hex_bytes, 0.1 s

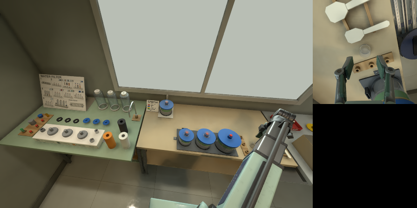R 671 720 436, 0 100 1, -45 1 -89, 54. Base. Camera 801, 0 67 74, 100 0 0

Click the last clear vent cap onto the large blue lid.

80080383B800800800709800800800
